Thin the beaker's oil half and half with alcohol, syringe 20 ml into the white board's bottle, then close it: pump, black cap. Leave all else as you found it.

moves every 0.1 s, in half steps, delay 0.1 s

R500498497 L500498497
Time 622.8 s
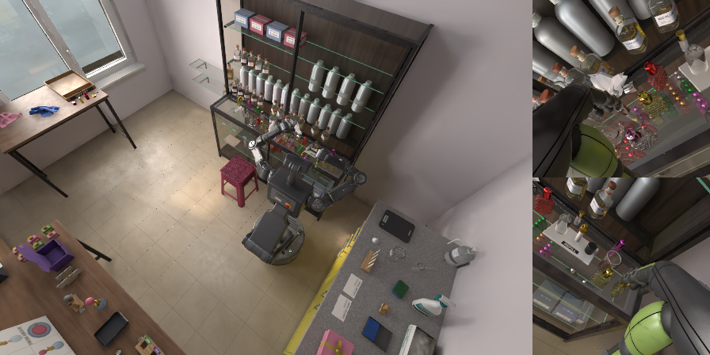C556 R619866531500600500559500581096t515488623i521606624m504606625r487607622l472604602e669831472 L568887612500600500442500419096t515512623i521394624m504394625r487393622l472396602e495884582

R500494497 L500494497
R500486497e500488500 L500484497e500486500
R500472497e500472500 L500470497e500472500
R500460497e500462500 L500458497e500462500
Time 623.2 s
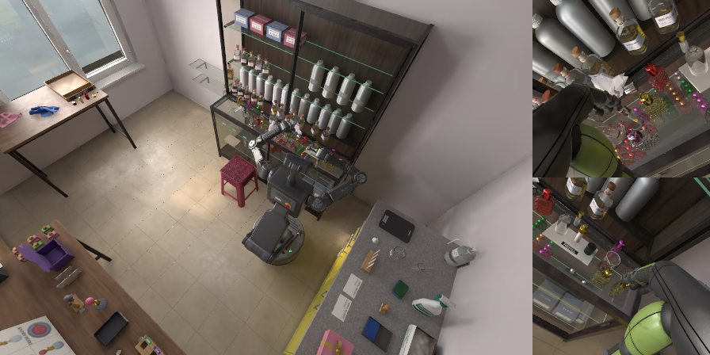C556 R619862531500600499559500581096t515488623i521606624m504606625r487607622l472604602e669828472 L568882612500600500442500419096t515512623i521394624m504394625r487393622l472396602e495881582

R502450496e499458499 L500450497e504458502
R502450496e499458499 L500450497e504458502
R500456497e500460500 L500456497e501460501
R500460497e501462501 L500460497e500462500
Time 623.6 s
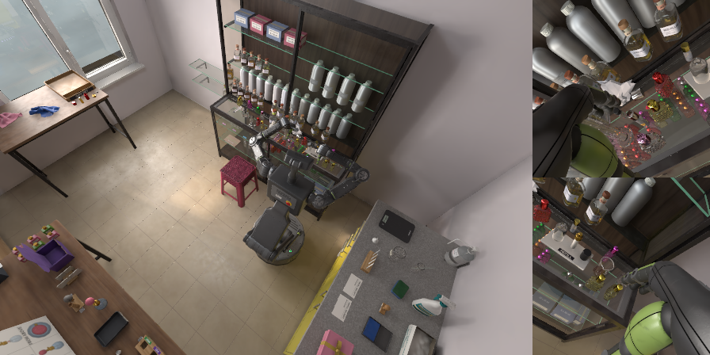C556 R619853531501600499559500581096t515488623i521606624m504606625r487607622l472604602e669819472 L568873612500600500441500419096t515512623i521394624m504394625r487393622l472396602e496872582

R500460497e501460501 L500458497e500460500
R500456497e500458500 L502454496e501456501
R500458497e500460500 L502458496e500460500
R500460497e500462500 L500460497e500462500
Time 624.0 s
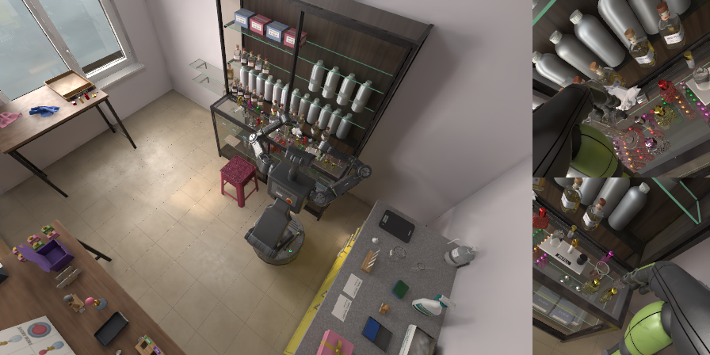C556 R619844531500600499559500581096t515488623i521606624m504606625r487607622l472604602e668810472 L568864611500600500441500419096t515512623i521394624m504394625r487393622l472396602e496863582

R500462497e500464500 L500460497e500462500
R500462497e500464500 L500460497e500464500
R502460496e501464501 L500460497e500464500
R502458496e501462501 L500458497e500460500
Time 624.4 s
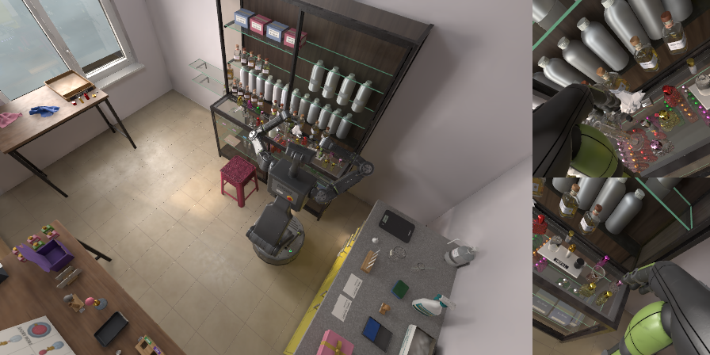C556 R619836531501600499559500581096t515488623i521606624m504606625r487607622l472604602e668802472 L568856612500600500442500419096t515512623i521394624m504394625r487393622l472396602e495855582

R500460497e501460501 L500458497e500460500
R499468496e503462500 L500466497e496464498
R499482496e503476500 L502480496e496476498
Re503492500
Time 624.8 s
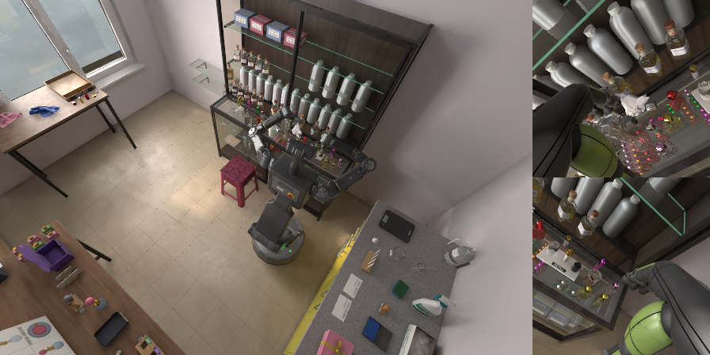C556 R619829531500600499559500581096t515488623i521606624m504606625r487607622l472604602e669794472 L569850612500600500441500419096t515512623i521394624m504394625r487393622l472396602e495847582

R502498496
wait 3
L500496497
Li501500500r500505501
Lm501500500r500528499l501515506
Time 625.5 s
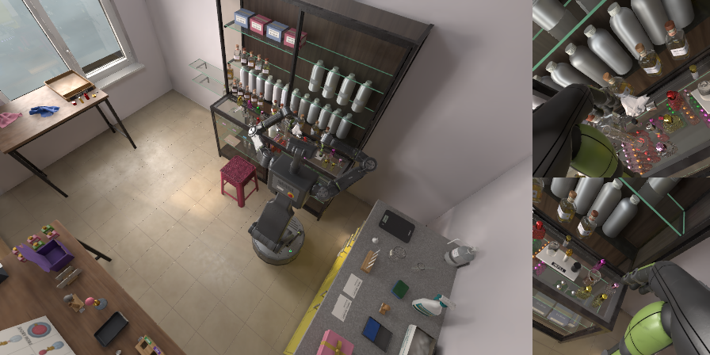C556 R619829531500600499559500581096t515488623i521606624m504606625r487607622l472604602e669794472 L568850612500600500441500419096t515512623i521394624m504394625r487393622l472396602e495847582

Li502500500m502500500r501560478l505546502
Lr502560452l507564478
Lr504537447l506549454
Ll503521458
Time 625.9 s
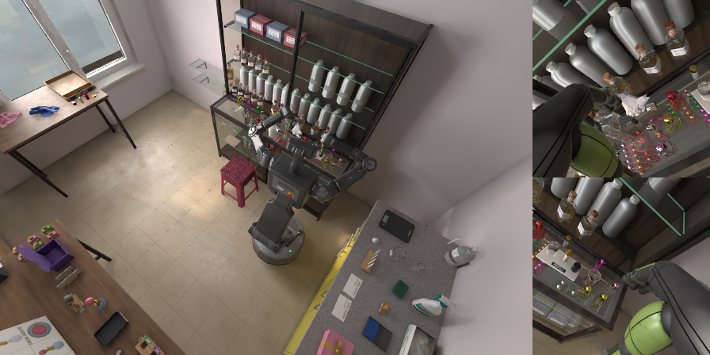C556 R619829531500600499559500581096t515488623i521606624m504606625r487607622l472604602e669794472 L568849612500600500441500419096t515512623i523395624m506394625r490457590l477453596e495847582

Lr500500487l500501478
Ll500499493
R503498495 L504500496t500491501i501512501m500509500r500499499l501499496
R513498488499500499500e504490478 L513506491499498496500t500488501i501515501m500512500
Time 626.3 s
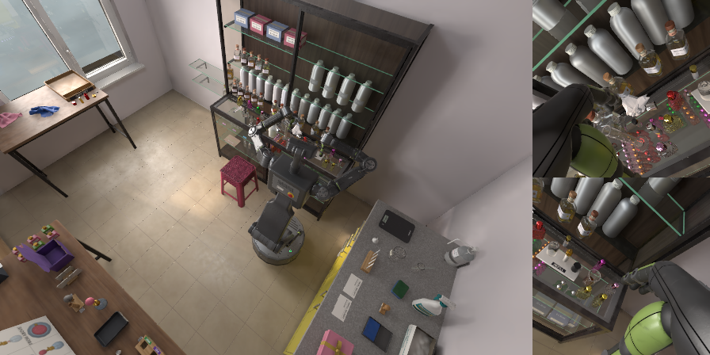C556 R619829531501600499559500581096t515488623i521606624m504606625r487607622l472604602e669794472 L568849612500600500442500419096t515512623i523395624m506394625r490460567l478461562e495847582

R531498475496500498500e511490458 L528516486498496491500t500488501i500514500m500512500r500500499
R553498461492500497500e526506445 L547528477495492486500t500488500i500510500m500512500
R572502449489500497500e530514431 L565542471491490481500t500494500i500505500m500506500
R583502443486500496500e528512417 L576550468489488478500t500494500i500504500m500505500
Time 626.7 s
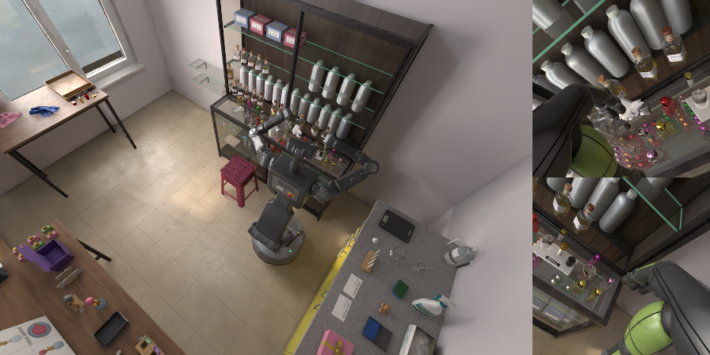C556 R627829525502600495558503581096t515488623i521606624m504606625r487607622l472604602e674794460 L576855608508600497445502416071t515497624i524412625m506410625r490460566l479461560e498852581

R584502441486500496500e525520416 L580552466490488477500i500501500m500501500
R583500440488500495500 L577550466490488477500t500490500i500505500m500505500r500500499l500500499
R583500440486500494500 L576552468490486477500t500498500i500501500m500501500r500500501l500501500
R583502440485502495500 L576552468492486475500t500490500i500505500m500505500r500500499l500500499
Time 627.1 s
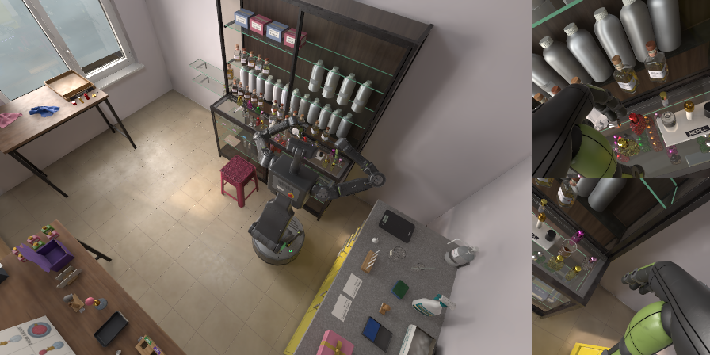C556 R646830511505599485559510580096t515488623i521606624m504606625r487607622l472604602e679800442 L594867601525596491454504411059t515490624i524416625m506414625r490460566l479461559e507863579

R584502441485502495500 L577554466489488475500t500503500i500498500m501500500r500500501l500500501
R584502441486500494500 L577554466489488475500
R583502440486500494500e502532439 L577552469490486477500
R583502440485500495500e498528443 L576554468490486477500
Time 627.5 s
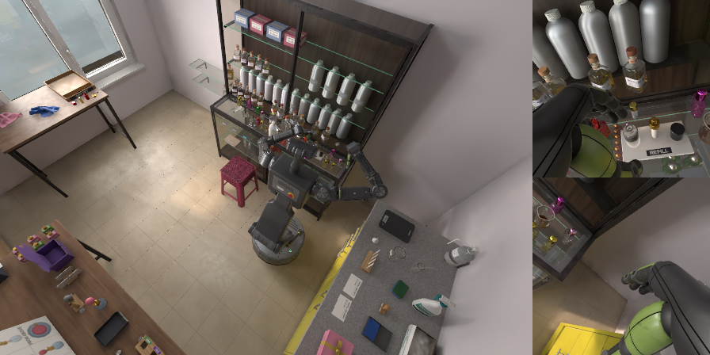C556 R667831497509596473560517578096t515488623i521606624m504606625r487607622l472604602e680809428 L615880594545588486465504407061t515491624i524415625m507415625r490460566l478461560e516875574

R581502441485500495500 L576554468492488475500
R581502441486500494500 L576554468492488475500
R581502441486500494500 L574552469490488477500
R581502441486500494500 L568550471490488477500
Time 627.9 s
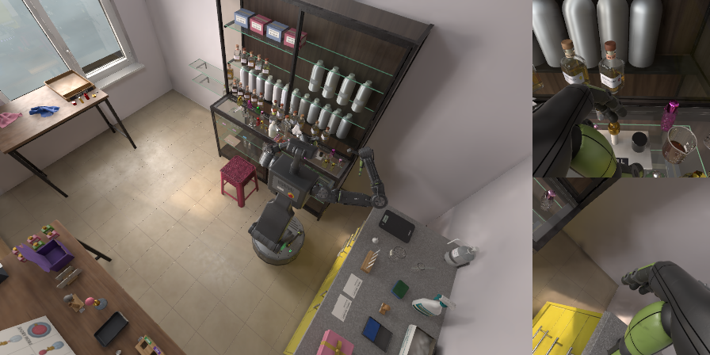C556 R683832485511593464560523577096t515488623i521606624m504606625r487607622l472604602e680816418 L631891587560579485473503404061t515491624i524415625m507414625r490460566l478461560e526887565

R580502442483500493500 L558542475493488480500
R580502442483500493500 L539528484494492487500
R578502444486500494500 L520516490496496493500
R578502444486500494500 L506504498e504500496
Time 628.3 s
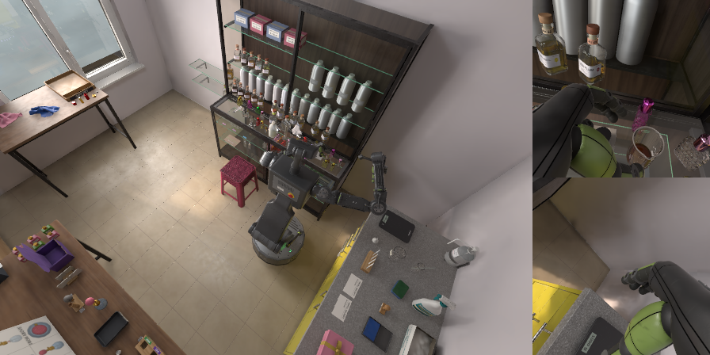C556 R702833472514587454561529573096t515488623i521606624m504606625r487607622l472604602e678821412 L643899583569570485479500402061t515491624i524415625m507414625r490460566l478461560e532893557

R575500446483500493500 L499500499e500496503
R565502453479500492500
R556504461475500490500
R546502467471500488500
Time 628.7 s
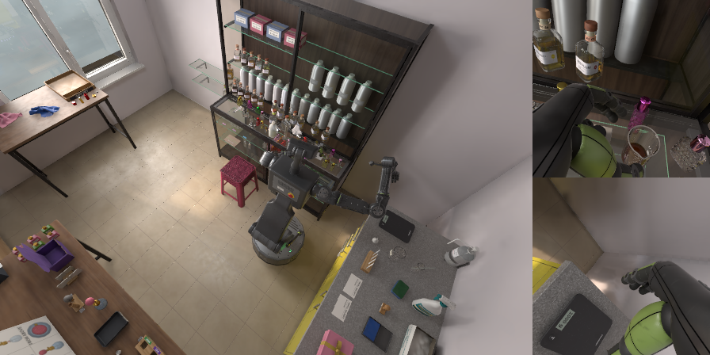C556 R718834460518580442563536569096t515488623i521606624m504606625r487607622l472604602e678822410 L643899582570570485480500402061t515491624i524415625m507414625r490460566l478461560e532892557

R540502473468500488500
R538504474467500490500
R537506475465500488500e502494509
R537504472467500487500
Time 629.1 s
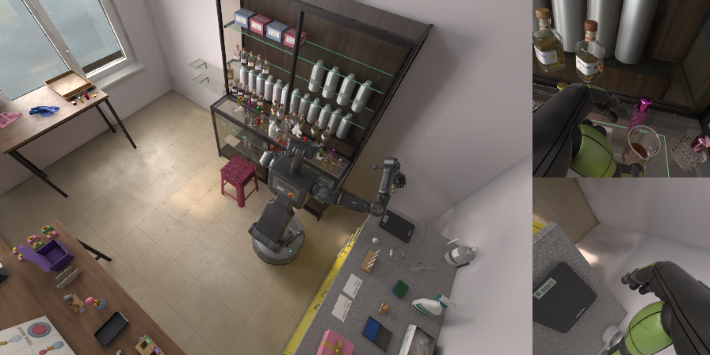C556 R728834453523562425566547558096t515488623i521606624m504606625r487607622l472604602e679822413 L643899582570570485480500402061t515491624i524415625m507414625r490460566l478461560e532892557

R537502472468500488500
R534506475469500490500
R528504480474500491500
R519500486481500493500
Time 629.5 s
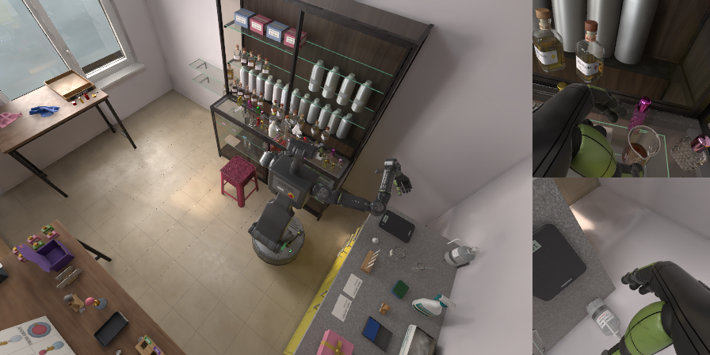C556 R737835447527540412570554546096t515488623i521606624m504606625r487607622l472604602e680822414 L643899582570570485480500402061t515491624i524415625m507414625r490460566l478461560e532892557

R510500491490498495500
hold
R496498498499500499500
hold
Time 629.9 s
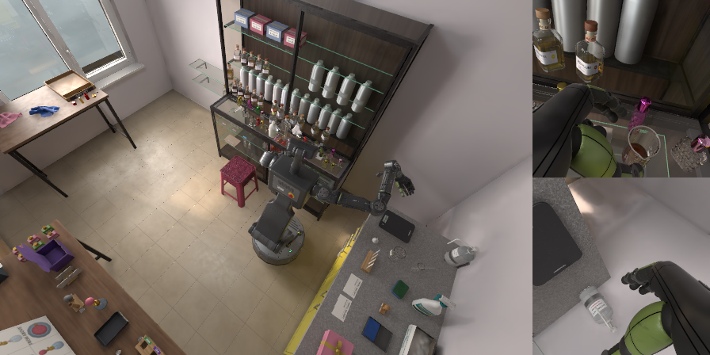C556 R740835445528534410572555543096t515488623i521606624m504606625r487607622l472604602e680822414 L643899582570570485480500402061t515491624i524415625m507414625r490460566l478461560e532892557

R497496500500500500500
R497496500
hold
hold
R493494498 L496494498
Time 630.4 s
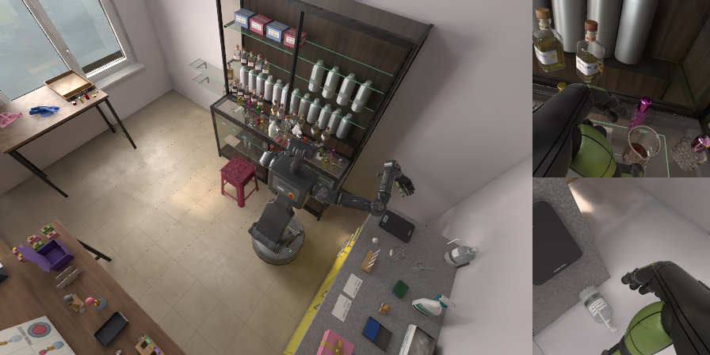C556 R740835445528533410572555543096t515488623i521606624m504606625r487607622l472604602e680822414 L643899582570570485480500402061t515491624i524415625m507414625r490460566l478461560e532892557

hold
L496496501
hold
hold
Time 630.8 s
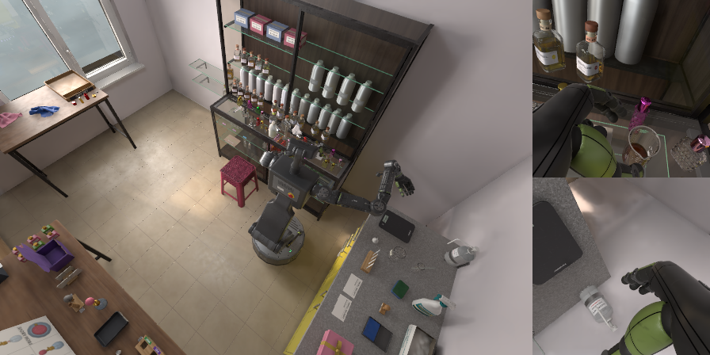C556 R739835445528533410572555543096t515488623i521606624m504606625r487607622l472604602e680822414 L643899582570570485480500402061t515491624i524415625m507414625r490460566l478461560e532892558

L499500499
L503510500
L508524500
L517542504
L525554504500498497500
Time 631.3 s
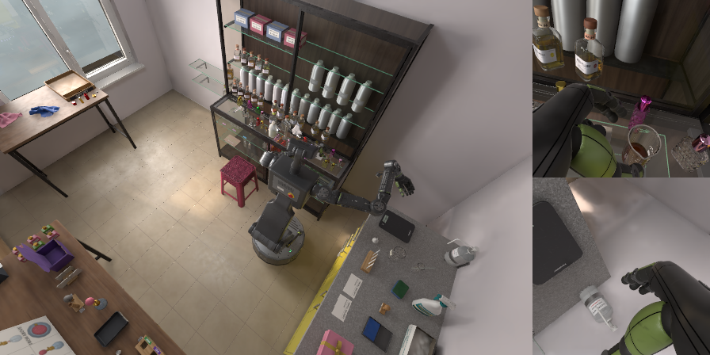C556 R739835445528533410572555543096t515488623i521606624m504606625r487607622l472604602e680822414 L645904583570570485479500402061t515491624i524415625m507414625r490460566l478461560e533893556

L531550499
L533540495
L526526496
R494496500 L516514497
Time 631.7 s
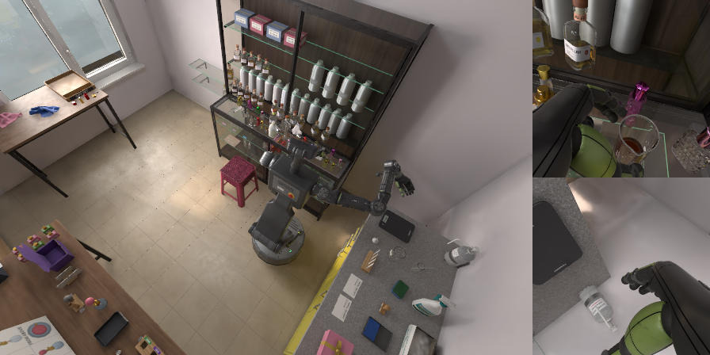C556 R739835445528533410572555543096t515488623i521606624m504606625r487607622l472604602e680822414 L652914582571569486480500402061t515491624i524415625m507414625r490460566l478461560e539895551

L506504498
hold
hold
Lt500495500i500505500m500505500
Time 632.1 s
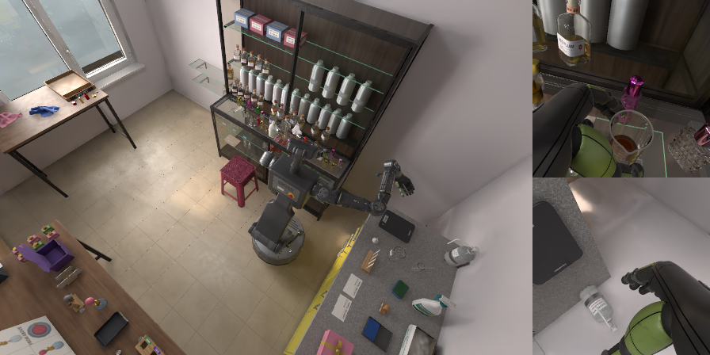C556 R739835445528533410572555543096t515488623i521606624m504606625r487607622l472604602e680822414 L654915582571569486480500402061t515491624i524415625m507414625r490460566l478461560e540895551

hold
Lt500495500i500505500m500505500
Lt500496500i500505500m500505500
Lt500496500i500505500m500505500
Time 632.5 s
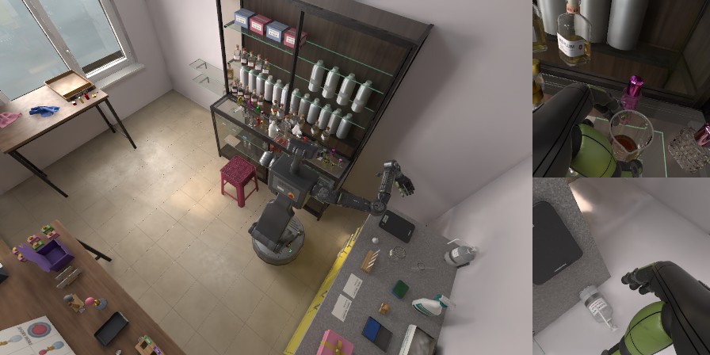C556 R739835445528533410572555543096t515488623i521606624m504606625r487607622l472604602e680822414 L654915582571569486480500402049t515486624i524422625m507421625r490460566l478461560e540895551

Lt500496500i500505500m500505500
Lt500501500i500501500m500505500
Lt500499500m500501500
Lt500491499i499504499m499503499r500500498l501500499
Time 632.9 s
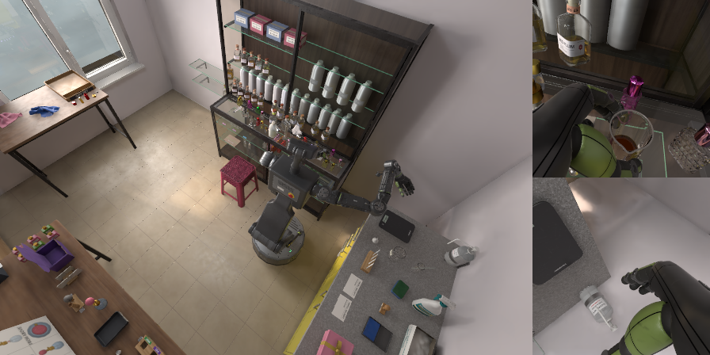C556 R739835445528533410572555543096t515488623i521606624m504606625r487607622l472604602e680822414 L654915582571569486480500402048t515487625i524423625m507424626r490460566l478461560e540895551

Lt501482497i499508499m499506498r500500497l501500497
Lt501478496i499510498m499509497
Lr500500497l501500497
L497496500t501479496i499512498m500510497r500500497l501500497
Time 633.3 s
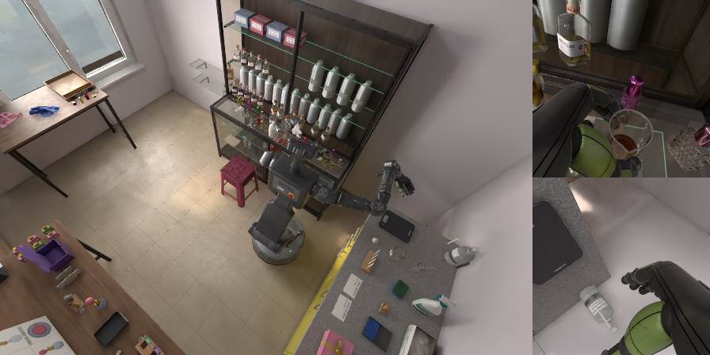C556 R739835445528533410572555543096t515488623i521606624m504606625r487607622l472604602e680822414 L654915582571569486480500402044t515484624i523424625m506425625r490460563l479461557e540895551

L497488500
L494478500m500510498r500500497l500500498e499490511
L484464503500498500500t502479496r500500497l500500498
L470452508500494500500
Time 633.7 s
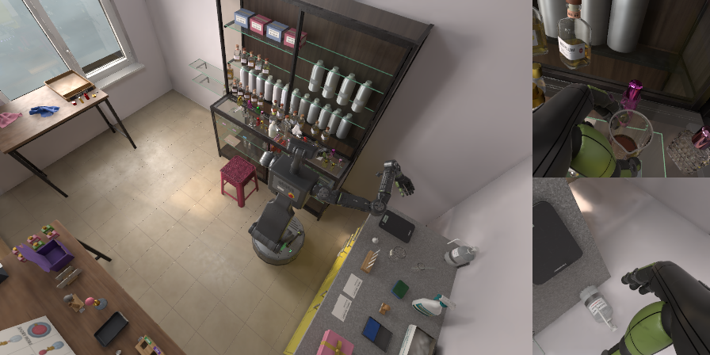C556 R739835445528533410572555543096t515488623i521606624m504606625r487607622l472604602e680822414 L652909583571569487482500402044t514484624i523425625m506425625r490460559l479461554e539894553

L450442513500488500500r500499497l500499498
L434438516500484500500
L427436517500482500500
L427438517500482500500i499511498r499499499l500499499e468494518
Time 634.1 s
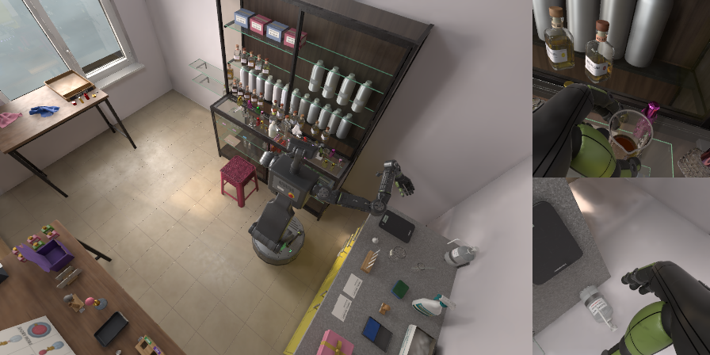C556 R739835445528533410572555543096t515488623i521606624m504606625r487607622l472604602e680822414 L640898586572569495492501400044t515484624i523425625m506425625r490459557l479460552e532894555

L428438518500482500500
L428438521500482500500
L427438520497484500500r500498499l500499499
L427438517499484501500
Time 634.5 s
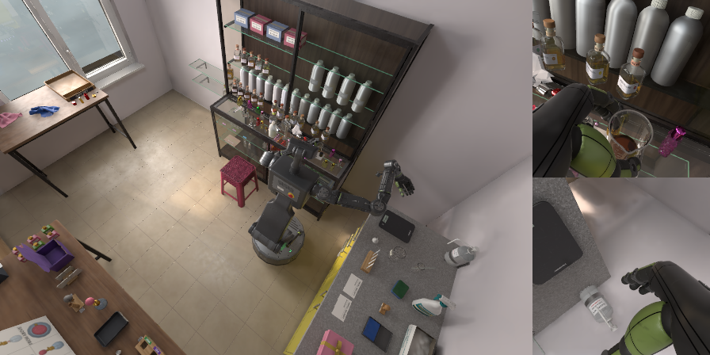C556 R739835445528533410572555543096t515488623i521606624m504606625r487607622l472604602e680822414 L622883591572569505507500400044t515484624i523425625m506425625r490458556l478458551e525892559

L425440518500482500500
L425444521500480500500e476482521
L421448522500480500500
L416450523500480500500
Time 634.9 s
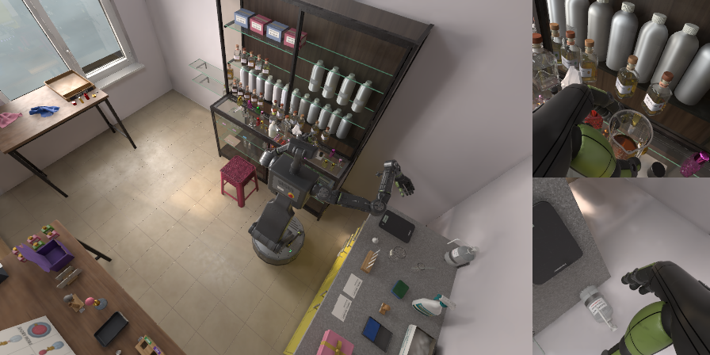C556 R739835445528533410572555543096t515488623i521606624m504606625r487607622l472604602e680822414 L608873596571569514520500402044t515484624i523425625m506425625r490457556l478458551e520889563

L416456523500480500500
L418458522500480500500
L415458522500478500500e471480518
L415458522500478500500e469476519
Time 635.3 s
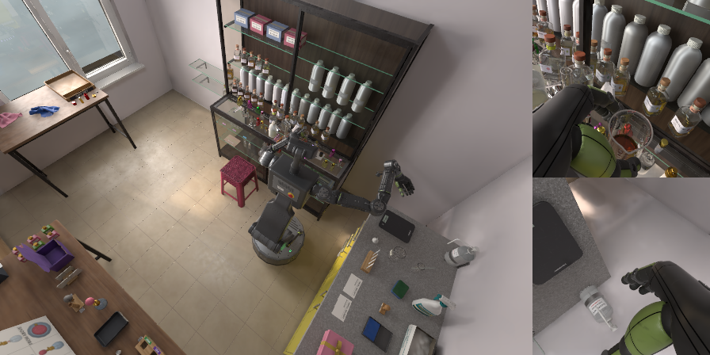C556 R739835445528533410572555543096t515488623i521606624m504606625r487607622l472604602e680822414 L590863601568569525535500406044t515484624i523425625m506425625r490457556l478458551e513886566

L422460521499480501500
L429464520499482501500
L448472514500488500500
L467482508500492500500
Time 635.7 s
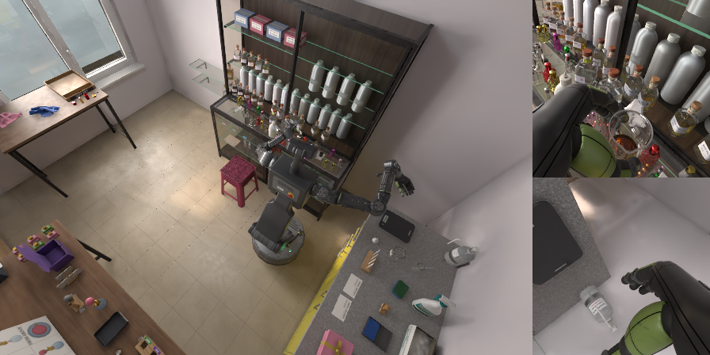C556 R739835445528533410572555543096t515488623i521606624m504606625r487607622l472604602e680822414 L575856605564569533547499411044t515484624i523425625m506425625r490457556l478458551e508882568

L484492503
L493496501
hold
hold
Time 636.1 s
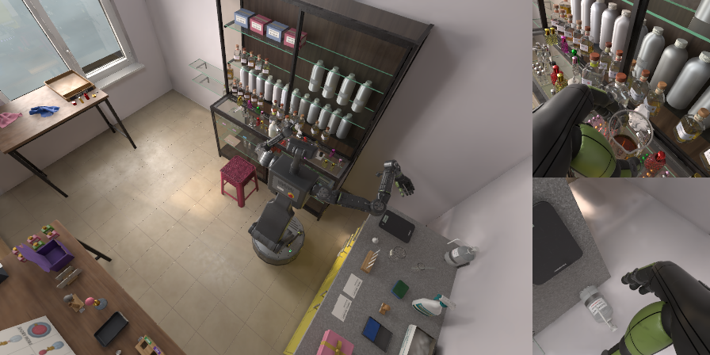C556 R739835445528533410572555543096t515488623i521606624m504606625r487607622l472604602e680822414 L574855606563569534548499412044t515484624i523425625m506425625r490457556l478458551e508881569

hold
hold
L497500500
hold
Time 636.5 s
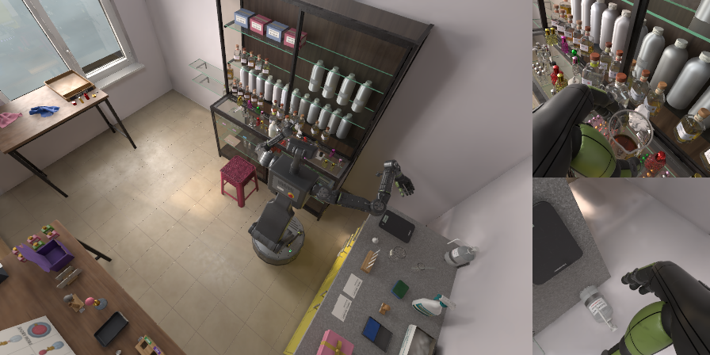C556 R739835445528533410572555543096t515488623i521606624m504606625r487607622l472604602e680822414 L574855606563569534548499412044t515484624i523425625m506425625r490457556l478458551e508882569

hold
hold
B500500499
B501500495
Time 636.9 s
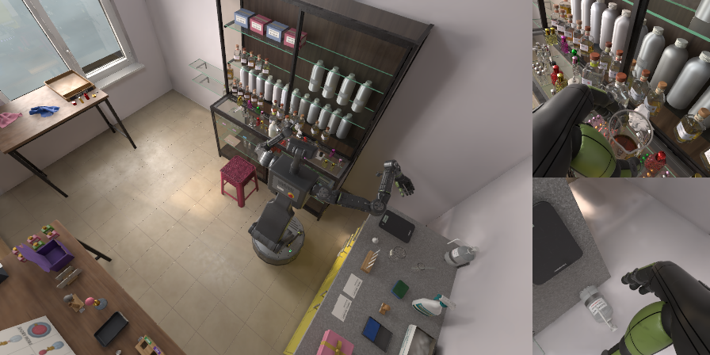C556 R739835445528533410572555543096t515488623i521606624m504606625r487607622l472604602e680822414 L574855606563569534548499412044t515484624i523425625m506425625r490457556l478458551e508882569

B502500490
B503500485
B504500480
B505499474
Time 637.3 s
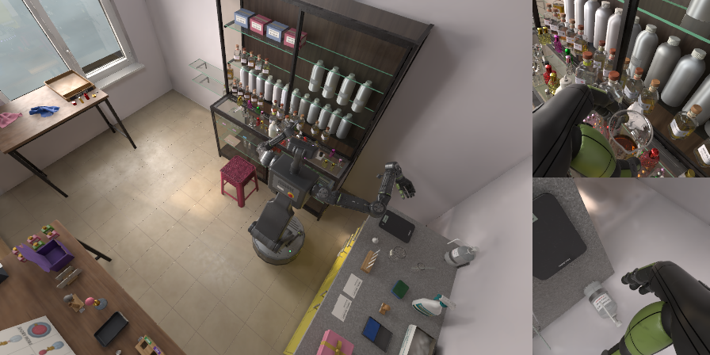C556 R739835438524533409573555540096t515488623i521606624m504606625r487607622l472604602e678822410 L580855606565569531544499410044t515484624i523425625m506425625r490457556l478458551e513882572

B506499469
B507500464
B508500460
B509499455
